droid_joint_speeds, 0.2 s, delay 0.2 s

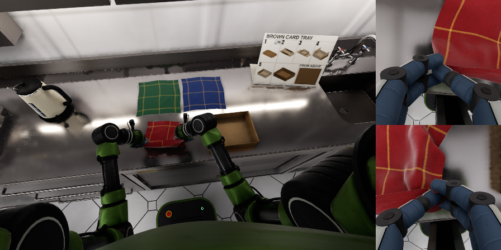R joints -19 -7 115 33 -82 111, 447 -47 106, 21 -1 -98, -7 -100 0, 0, tips 0 -4 144, 12 0 146, -12 4 147. L joints 4 -8 117 41 -97 92, 448 170 106, 21 0 -98, 0 -100 0, 0, tips 0 1 143, 12 -3 147, -12 0 145. Torso joints 785. Base. Camera 97 -9 873, 48 -7 -88, -15 -99 0

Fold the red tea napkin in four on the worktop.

[-0.02, -0.04, 0.02, 0.00, 0.03, 0.01, 1.00, 0.000, 0.000, 0.000, 0.000, 0.000, 0.000, 0.000, 0.000, 0.000, 0.00, -0.04, 0.01, 0.00, 0.02, -0.01, 1.00, 0.000, 0.000, 0.000, 0.000, 0.000, 0.000, 0.000, 0.000, 0.000, 0.000, 0.000, 0.000, 0.00]
